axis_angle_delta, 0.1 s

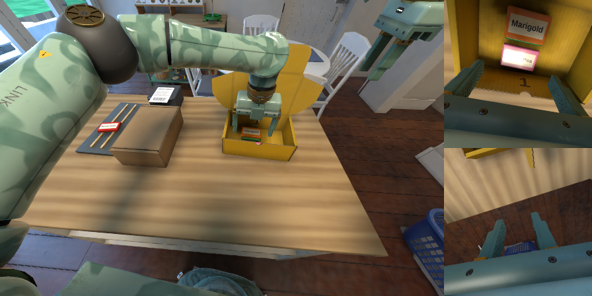R 641 -270 263, 0 -1 -100, 100 3 0, 40. L 564 -18 91, 0 -1 -100, 1 -100 1, 100. Base. Camera 208 14 420, 62 12 -77, 19 -98 0

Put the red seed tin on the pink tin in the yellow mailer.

right position: 0.0 0.0 0.0
left position: -0.1 3.6 4.0; rotation: 0.54 0.84 -0.02 0.2
base: 0.0 0.0 0.0
